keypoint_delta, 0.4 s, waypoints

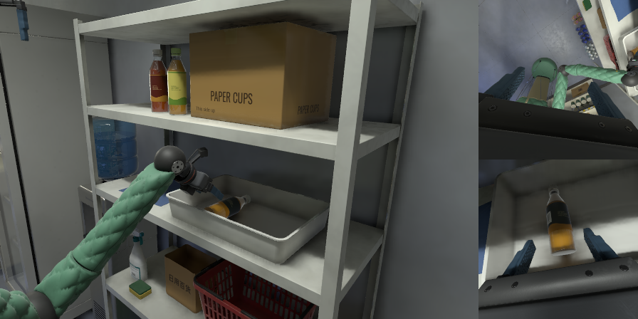R -92 366 943, 47 66 58, 78 -1 -62, 84. L -628 -97 849, 0 100 0, 99 0 10, 110. Camera 486, 1 26 97, 100 -2 0

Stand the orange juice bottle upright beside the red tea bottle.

R530506543494517486494514485 L500500499
